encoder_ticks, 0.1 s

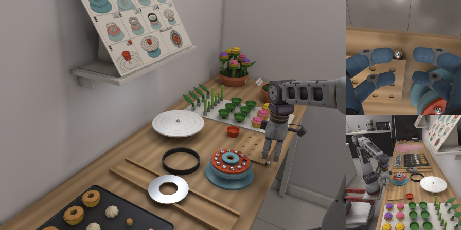R joints 45 -9 121 1 69 -142, 553 -235 50, 1 1 -100, -11 99 1, 23, tips 19 -20 130, 18 20 130, -18 20 131, -18 -20 131. Torso joints 146. Camera 412 624 652, 48 -74 -47, -84 -54 -2
2562,1942,3423,2057,2831,434,23,19,-20,130,18,20,130,-18,20,131,-18,-20,131,146

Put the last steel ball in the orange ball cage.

2582,1953,3459,2051,2783,480,23,19,-19,130,18,19,130,-18,19,131,-18,-20,131,146
